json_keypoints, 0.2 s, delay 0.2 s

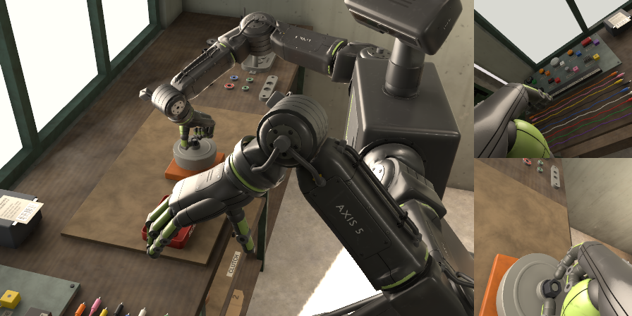R 481 -275 103, -1 -1 -100, -50 -86 1, 16, tips 17 25 107, 17 68 108, 6 44 66, -10 42 57, -22 41 52. L 327 441 457, 0 0 -100, -100 0 0, 96, tips 15 12 123, 21 -106 124, 4 -106 125, -13 -107 122, -28 -104 102. Base. Camera 227 951 976, 9 -80 -59, -99 -12 1
{"right": {"points": [482.2, -274.5, 223.0, 490.3, -259.9, 102.8, 472.3, -290.8, 103.2], "thumb": [17.3, 25.2, 106.8], "index": [17.1, 68.1, 107.5], "middle": [6.3, 43.8, 65.6], "ring": [-10.2, 41.8, 57.4], "little": [-22.2, 41.2, 52.3]}, "left": {"points": [326.8, 441.1, 576.7, 268.7, 441.0, 456.7, 384.7, 440.9, 456.6], "thumb": [15.0, 12.0, 123.1], "index": [21.1, -105.6, 124.2], "middle": [4.0, -106.2, 125.3], "ring": [-12.6, -106.9, 121.5], "little": [-28.1, -104.4, 102.2]}, "base": [0.0, 0.0, 0.000]}

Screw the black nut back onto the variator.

{"right": {"points": [482.6, -274.8, 223.2, 488.6, -258.9, 103.1, 474.3, -292.3, 103.4], "thumb": [17.0, 24.8, 106.2], "index": [17.0, 68.3, 107.4], "middle": [6.3, 43.5, 73.9], "ring": [-9.9, 41.5, 64.3], "little": [-21.9, 40.6, 57.2]}, "left": {"points": [327.0, 441.2, 576.7, 268.8, 441.0, 456.8, 384.8, 440.9, 456.6]}, "base": [0.0, -0.2, 0.000]}
